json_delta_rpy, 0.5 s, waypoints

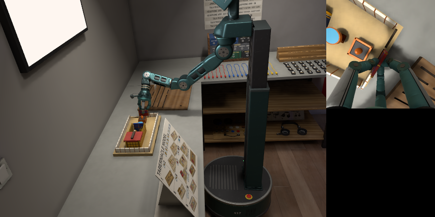R 636 32 67, 19 10 -98, 8 -99 -8, 4, tips 0 -14 153, 7 4 151, -7 4 151. Base. Camera 107 1624 992, 21 -85 -48, -98 -17 -11

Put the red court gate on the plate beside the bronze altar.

{"arm": {"position": {"x": -0.8, "y": 0.0, "z": -7.3}, "grip": 0.00, "thumb": {"thumb_x": 0.0, "thumb_y": 9.9, "thumb_z": -4.8}, "index": {"index_x": -8.5, "index_y": -4.7, "index_z": -5.0}, "middle": {"middle_x": 8.6, "middle_y": -5.2, "middle_z": -5.4}}, "base": {"forward": 0.6, "left": 0.0, "turn_left": 0.0}}
